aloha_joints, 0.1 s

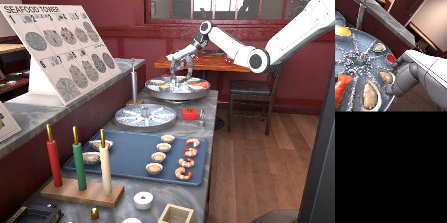R joints 86 40 73 26 -84 -40, 229 -690 81, 1 -1 -100, 74 -67 2, 30, tips 19 22 149, 19 90 150, 8 53 78, -14 51 69. Torso joints 603. Base. Camera 959 430 404, -47 -81 -36, -86 50 0
[1.504, 0.702, 1.267, 0.445, -1.470, -0.703, 0.26, 0.019, 0.022, 0.149, 0.019, 0.090, 0.150, 0.008, 0.053, 0.078, -0.014, 0.051, 0.069, 0.603, 0.000, 0.000, 0.000]

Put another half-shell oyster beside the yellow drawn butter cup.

[1.504, 0.702, 1.267, 0.445, -1.470, -0.703, 0.28, 0.020, 0.020, 0.149, 0.019, 0.090, 0.150, 0.008, 0.052, 0.079, -0.014, 0.051, 0.070, 0.603, 0.000, 0.000, 0.000]
